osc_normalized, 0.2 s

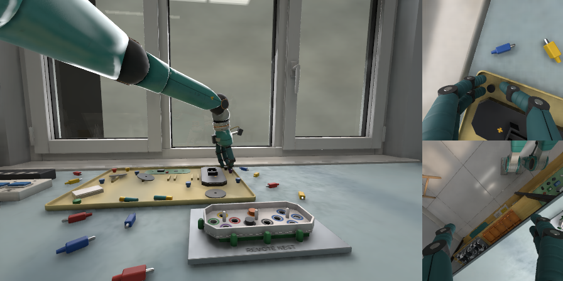R 347 -270 237, 0 0 -100, 0 100 0, 126, tips 0 -75 146, 12 74 147, -12 74 147. L 723 359 25, 29 0 -96, -56 -81 -17, 22, tips 0 21 146, 12 -19 146, -12 -19 146. Base. Head 34 6. Camera 163 52 183, 82 56 -10, 56 -83 0

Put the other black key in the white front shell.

[0.000, 0.000, 0.000, 0.000, 0.000, 0.000, -1.00, 0.000, 0.000, 0.000, 0.000, 0.000, 0.000, 0.000, 0.000, 0.000, 0.000, 0.000, 0.000, 0.000, 0.000, 0.000, 0.64, 0.000, 0.000, 0.000, 0.000, 0.000, 0.000, 0.000, 0.000, 0.000, 0.000, 0.000, 0.000, 0.000, 0.000]
